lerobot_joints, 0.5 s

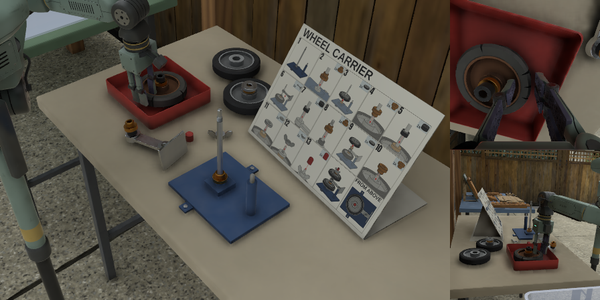R joints -47 97 77 134 81 93 8, 559 -124 45, 8 -2 -100, -99 10 -8, 35. Torso joints 567. Base. Camera -391 -926 915, 65 38 -66, 51 -86 0
{"j1.pos": -46.8, "j2.pos": 96.6, "j3.pos": 77.5, "j4.pos": 133.8, "j5.pos": 80.8, "j6.pos": 93.3, "j7.pos": 7.8, "grip.pos": 30, "t1.pos": 567.1, "forward.pos": 0.0, "left.pos": 0.0, "turn_left.pos": 0.0}

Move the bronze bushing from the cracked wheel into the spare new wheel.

{"j1.pos": -45.2, "j2.pos": 100.3, "j3.pos": 71.0, "j4.pos": 126.0, "j5.pos": 73.0, "j6.pos": 97.7, "j7.pos": 11.9, "grip.pos": 40, "t1.pos": 567.0, "forward.pos": -0.1, "left.pos": 0.1, "turn_left.pos": 0.0}
